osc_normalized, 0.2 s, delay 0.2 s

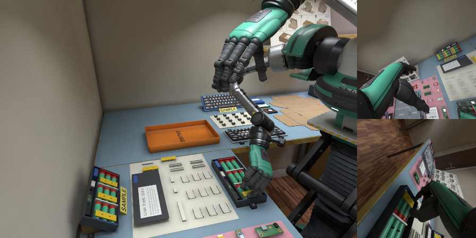R 414 -57 38, 54 -11 -84, 23 97 2, 13, tips 15 26 125, 16 65 126, 6 44 68, -10 41 61, -21 40 56. L 519 -10 408, 0 0 -100, -100 0 0, 96, tips 15 12 123, 21 -106 124, 4 -106 125, -13 -107 122, -28 -104 102. Base. Camera 833 347 531, -39 -82 -41, -90 44 -3

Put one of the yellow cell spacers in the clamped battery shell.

[0.001, -0.004, 0.042, 0.000, 0.000, 0.000, 0.69, 0.000, 0.000, 0.000, 0.000, 0.000, 0.000, 0.000, -0.001, 0.009, -0.006, -0.001, 0.010, 0.000, 0.000, 0.000, 0.000, 0.000, 0.000, 0.000, 0.000, 0.000, -1.00, 0.000, 0.000, 0.000, 0.000, 0.000, 0.000, 0.000, 0.000, 0.000, 0.000, 0.000, 0.000, 0.000, 0.000, 0.000, 0.000, 0.000, 0.000]
